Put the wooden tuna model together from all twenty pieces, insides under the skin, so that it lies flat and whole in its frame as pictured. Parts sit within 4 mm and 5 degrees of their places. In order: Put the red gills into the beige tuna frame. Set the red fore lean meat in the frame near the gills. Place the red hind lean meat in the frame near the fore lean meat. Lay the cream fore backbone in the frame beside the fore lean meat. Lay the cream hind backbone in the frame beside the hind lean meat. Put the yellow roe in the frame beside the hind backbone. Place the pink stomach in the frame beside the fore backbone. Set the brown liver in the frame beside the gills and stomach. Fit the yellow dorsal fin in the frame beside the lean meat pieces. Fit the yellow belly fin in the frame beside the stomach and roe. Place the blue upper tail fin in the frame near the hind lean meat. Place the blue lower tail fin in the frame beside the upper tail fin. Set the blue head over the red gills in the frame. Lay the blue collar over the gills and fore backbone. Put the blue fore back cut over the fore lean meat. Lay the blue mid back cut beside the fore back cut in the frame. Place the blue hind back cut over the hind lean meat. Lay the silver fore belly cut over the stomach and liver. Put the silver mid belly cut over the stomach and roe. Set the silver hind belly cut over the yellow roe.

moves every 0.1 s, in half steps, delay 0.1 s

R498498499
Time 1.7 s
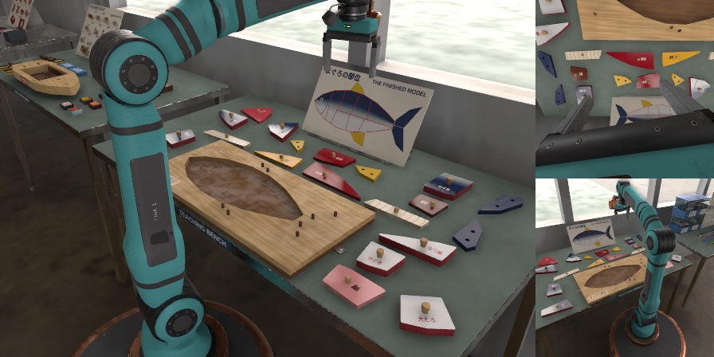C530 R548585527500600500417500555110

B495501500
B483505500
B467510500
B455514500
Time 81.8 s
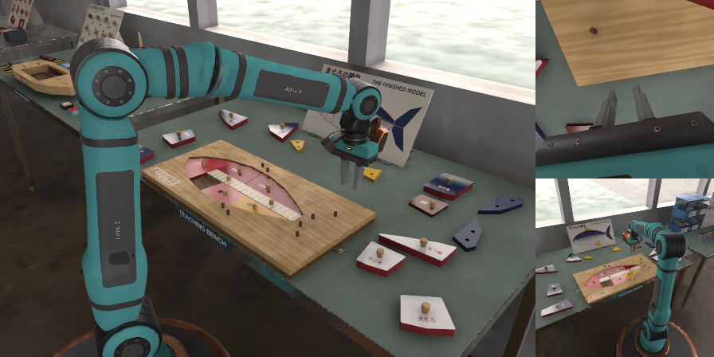C530 R552651501499600501431499572028

R672498481498560499500
R672500481499560497500
R665500482499558497500
R651502483499554497500
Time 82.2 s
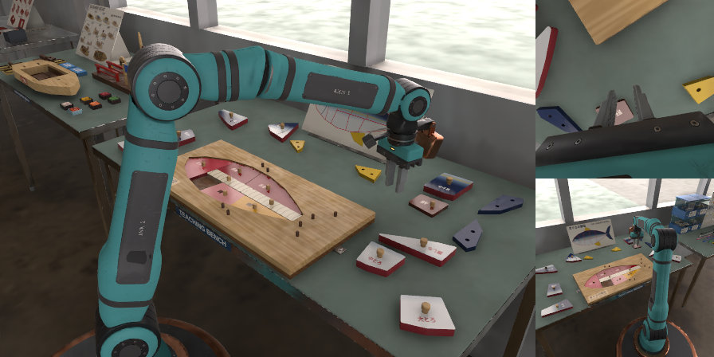C530 R579652498499600500458499591028

R626502485501544498500
R594504489501532498500
R558502492501520498500
hold
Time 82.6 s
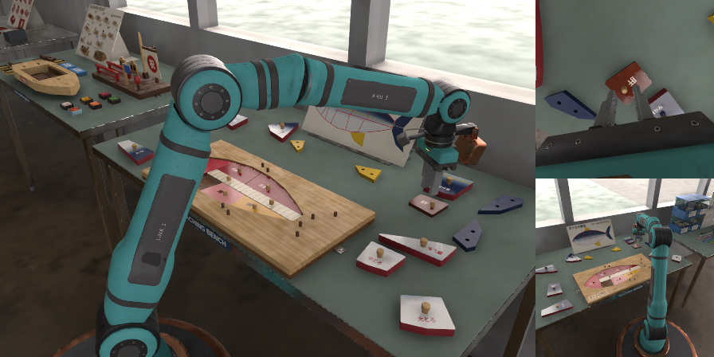C530 R599652495500600501480499598028

R509498500498506499500
R502496501
hold
hold
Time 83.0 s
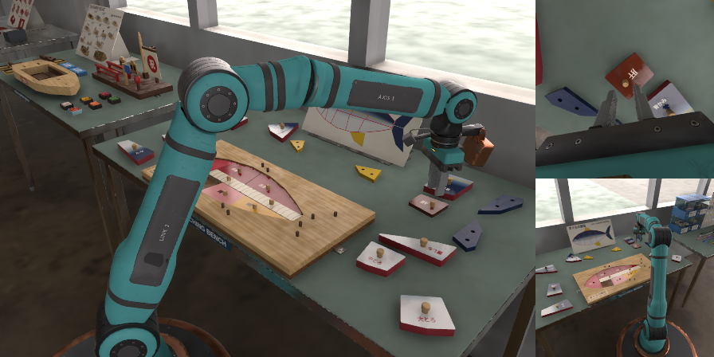C530 R601653495500600500484500599028

hold
R498514499
R497530501
R497548501
R497552501
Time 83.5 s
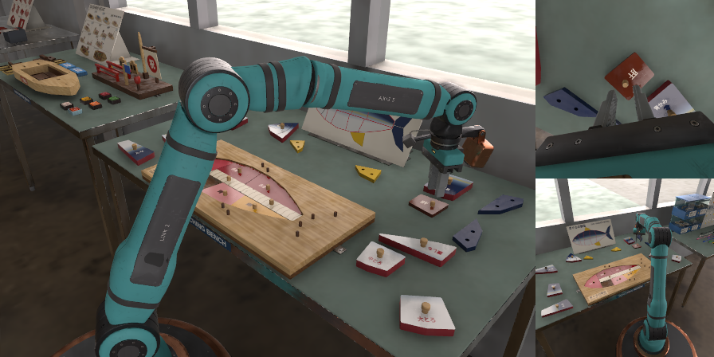C530 R601656495500600500484500599028

R496546498
R496532498
R496516498
R498506499
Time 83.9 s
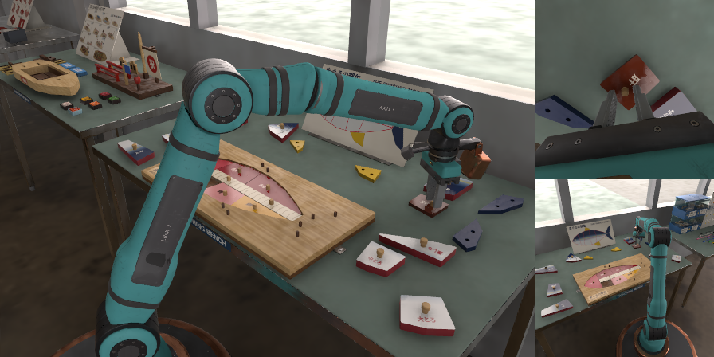C530 R601662495500600500484500599028

hold
R498498499500500500472
hold
hold
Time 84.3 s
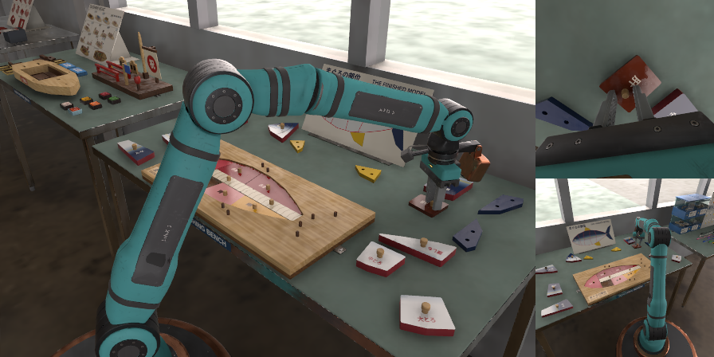C530 R601664495500600500484500599027

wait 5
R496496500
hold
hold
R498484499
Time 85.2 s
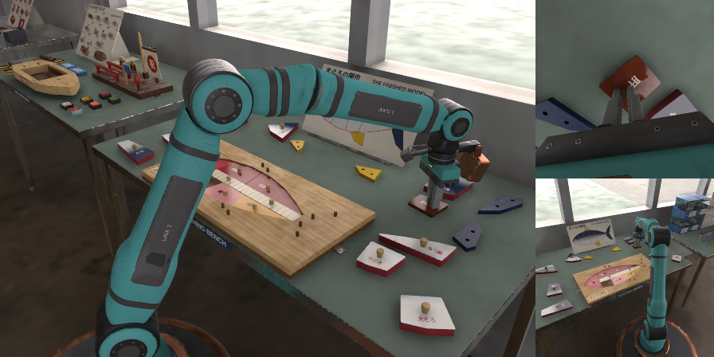C530 R601664495500600500484500599011

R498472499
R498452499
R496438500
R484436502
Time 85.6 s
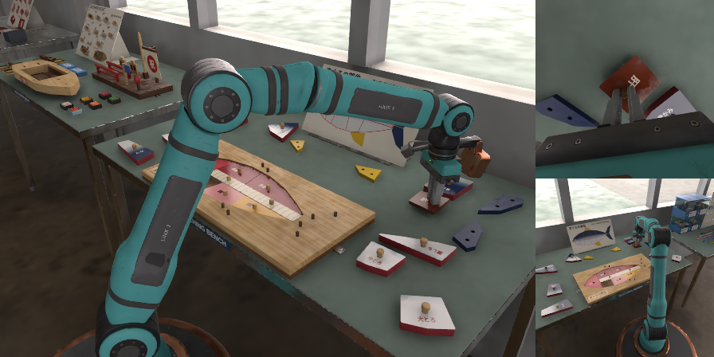C530 R601659495500600500484500599012

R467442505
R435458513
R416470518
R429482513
